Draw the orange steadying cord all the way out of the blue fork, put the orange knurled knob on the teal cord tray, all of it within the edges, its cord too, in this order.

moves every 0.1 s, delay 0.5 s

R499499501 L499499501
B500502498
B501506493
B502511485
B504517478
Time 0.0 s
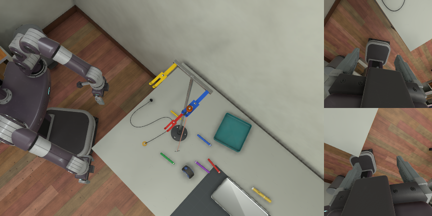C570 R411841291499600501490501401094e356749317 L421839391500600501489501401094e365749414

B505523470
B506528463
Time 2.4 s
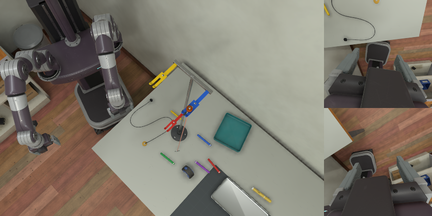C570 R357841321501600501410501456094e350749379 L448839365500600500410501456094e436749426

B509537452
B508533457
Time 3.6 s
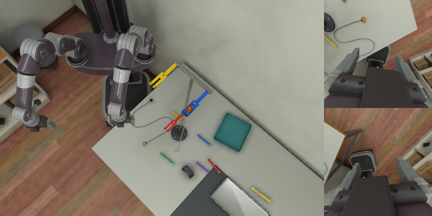C570 R349841345501600501400501495094e366749403 L450839350500600500400500495094e463749409

R501497501 L501498501
R500494501e500496499 L500494501e500496499
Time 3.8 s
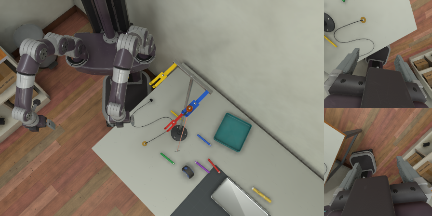C570 R349841345501600501400501495094e366749403 L449839350501600500400501495094e463749409

R500490501e500491499 L500490501e500491499
R501487501e500487499 L501487501e500487499
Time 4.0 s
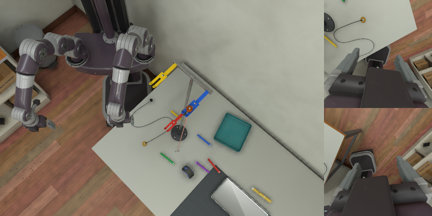C570 R348841345501600501400501495094e366749402 L449839350501600500400501495094e463749409

R501483501e500484499 L501484501e500484499
R501479501e500481499 L501480501e500481499
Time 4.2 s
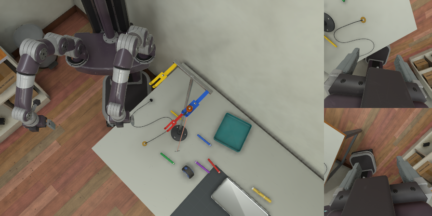C570 R349841345501600501400501495094e366749402 L449839350501600500400501495094e463749409

R501476501e500479500 L501476501e500479500
R501473501e500478501 L501472501e500478501
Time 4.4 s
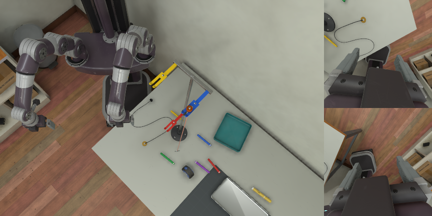C570 R349839345501600501400501495094e366748403 L449837350501600500400501495094e463748409

R501474502e500479501 L501474502e500478501
R500476501e500479500 L500477502e500479499
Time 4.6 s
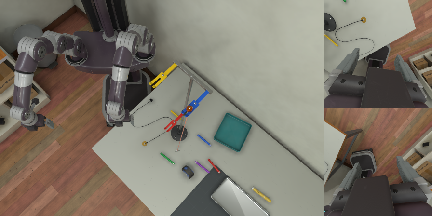C570 R349836345501600501400501495094e366746403 L449835350501600500400501495094e463746409

R500478501e500479499 L500479501e500480499
R501479501e500480499 L501479501e500480499
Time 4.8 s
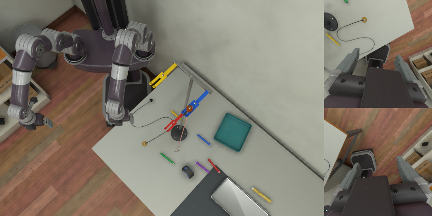C570 R349832345501600501400501495094e366741403 L449830350501600500400501495094e463741409

R501478501e500480499 L501479501e500480499
R501477501e500479499 L501478501e500479499
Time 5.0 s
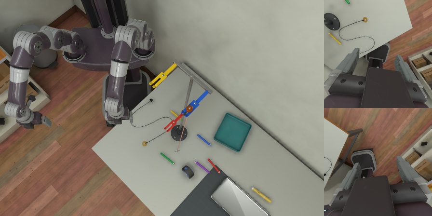C570 R349826345501600501400501495094e366736403 L449824350501600500400501495094e464736409

R501477501e500479499 L501477501e500478499
R501479501e500480499 L501479501e500480499
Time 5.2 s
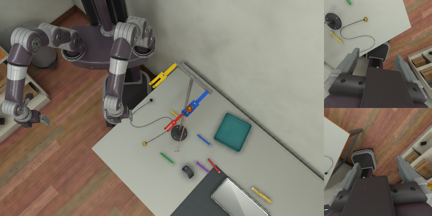C570 R349821345501600501400501495094e366732403 L449819350501600500400501495094e463731410

R500478501e500480499 L501478501e500480499
R500478501e500479499 L500478501e500479499
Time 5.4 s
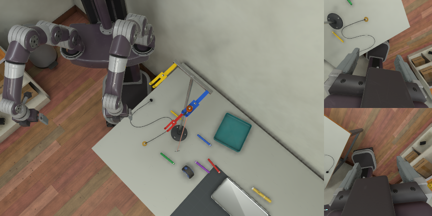C570 R349817345501600501400501495094e366727403 L449815350501600500400501495094e464727409

R501477501e500479499 L500478502e500479499
R501478502e500479499 L501478501e500480499
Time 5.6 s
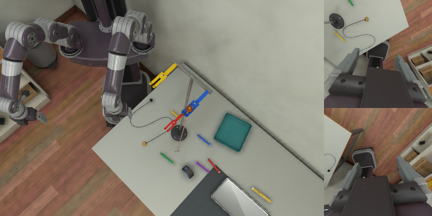C570 R349813345501600501400501495094e366722403 L449811350501600500400501495094e463722409

R501477502e500479499 L501478501e500479499
R501476501e500479499 L501477501e500478499
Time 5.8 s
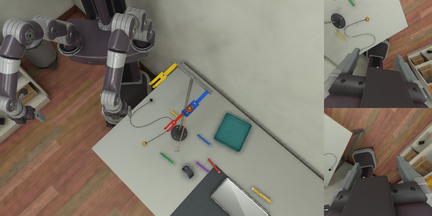C570 R349808345501600501400501495094e366718403 L449807350501600500400501495094e463718409

R501476501e500478499 L501476502e500478499
R501477501e500479499 L501477502e500478499
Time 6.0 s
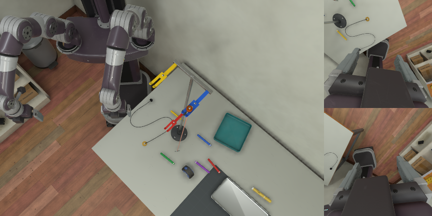C570 R349803345501600501400501495094e366713403 L449801350501600500400501495094e463713409

R501477501e500479499 L501477501e500479499
R501477501e500479499 L501478501e500480499
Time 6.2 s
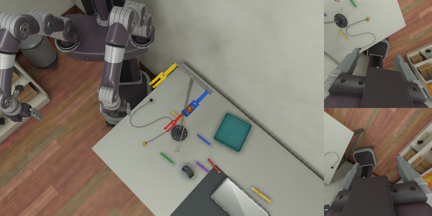C570 R349798345501600501400501495094e366708403 L449796350501600500400501495094e463708409

R501478501e500480499 L501479501e500480499
R501479501e500480499 L501479501e500480499
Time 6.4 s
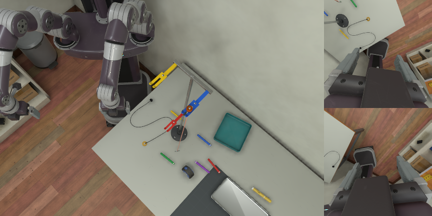C570 R349794345501600501400501495094e366703403 L449792350501600500400501495094e463703409

R500478502e500480499 L500478501e500479499
R500478502e500479499 L500477502e500479499
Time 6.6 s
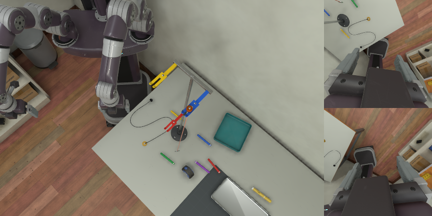C570 R349788345501600501400501495094e366699403 L449786350501600500400501495094e464698409

R501477501e500479499 L501477502e500479499
R501477501e500479499 L501478501e500479499
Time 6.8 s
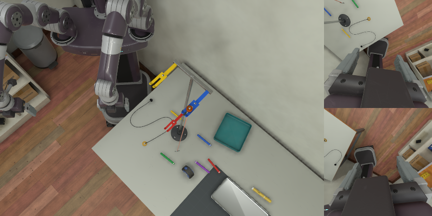C570 R349783344501600501400501495094e366694403 L449782350501600500400501495094e464694409

R501477501e500479499 L501478501e500479499
R501479502e500480499 L501479501e500480499
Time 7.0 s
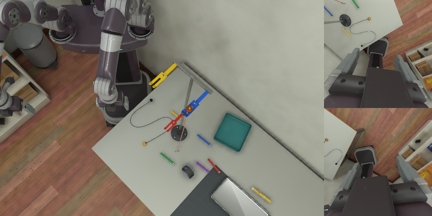C570 R349779344501600501400501495094e366689403 L449777350501600500400501495094e464689409

R501481502e500481499 L501481501e500481499
R501484501e499483497 L501485502e500483497
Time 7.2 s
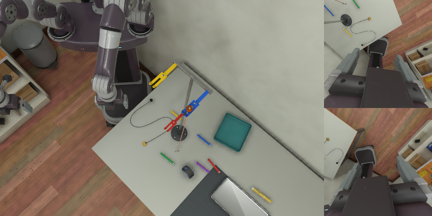C570 R348774345501600501400501495094e366685403 L449772350501600500400501495094e463685409

R501488501e499487497 L501488502e500487498
R501493501e500493498 L501493501e500493498
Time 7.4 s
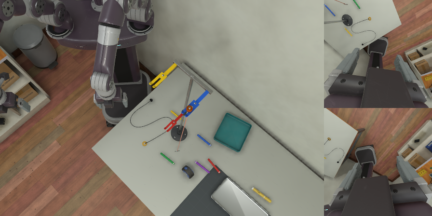C570 R349769344501600501400501495094e366680403 L449768350501600500400501495094e463680409

hold
L501498501
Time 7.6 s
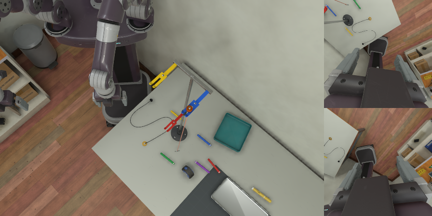C570 R349765345501600501400501495094e366675403 L449763350501600500400501495094e463675409

R501498502
hold
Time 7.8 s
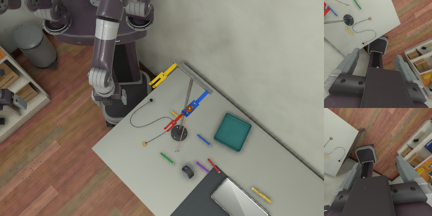C570 R349762344501600501400501495094e366671403 L449760350501600500400501495094e463671409

hold
L501495503498500501460
